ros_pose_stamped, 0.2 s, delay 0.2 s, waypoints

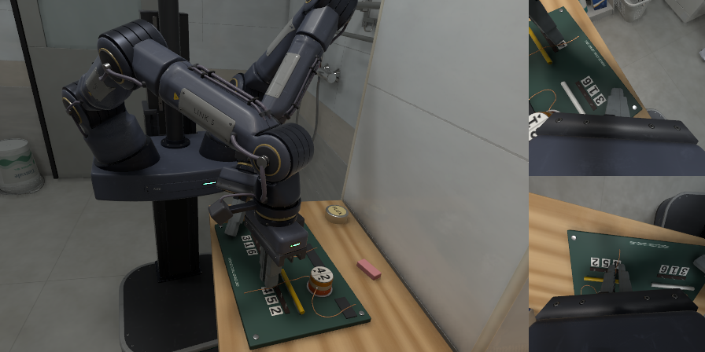R 599 63 41, 0 0 -100, -99 -13 0, 6. L 440 46 26, 44 -43 -79, -70 -71 0, 0. Camera 974 -121 438, -82 35 -45, 36 93 7
right_pose: {position: {x: 0.5993, y: 0.0633, z: 0.0409}, orientation: {x: 0.752, y: -0.660, z: 0.001, w: 0.000}}
right_gripper: {position: 0.0060}
left_pose: {position: {x: 0.4398, y: 0.0463, z: 0.0256}, orientation: {x: 0.875, y: -0.358, z: 0.303, w: 0.123}}
left_gripper: {position: 0.0000}

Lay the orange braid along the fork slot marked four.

right_pose: {position: {x: 0.6011, y: 0.0733, z: 0.0429}, orientation: {x: 0.949, y: -0.315, z: 0.000, w: 0.000}}
right_gripper: {position: 0.0080}
left_pose: {position: {x: 0.4398, y: 0.0463, z: 0.0216}, orientation: {x: 0.876, y: -0.357, z: 0.301, w: 0.123}}
